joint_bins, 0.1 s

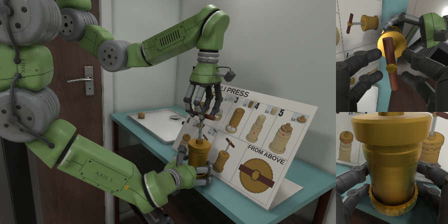R joints 3 -7 -10 74 -90 58 131, 463 -35 30, 70 69 -18, 70 -71 0, 52, tips 18 -32 146, 18 35 146, -18 42 146, -18 -39 146. L joints -31 3 46 68 111 159 170, 464 -36 207, 0 0 -100, -88 -48 0, 27, tips 19 21 147, 18 -22 146, -18 -21 147, -18 22 146. Torso joints 841. Base. Camera 219 -666 411, 21 93 -29, 98 -20 5

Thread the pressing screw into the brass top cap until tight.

128 128 128 128 128 128 128 75 128 128 128 128 128 128 128 128 128 128 128 128 128 128 128 128 128 128 128 38 128 127 128 128 129 128 128 129 128 128 127 128 128 128 128 128
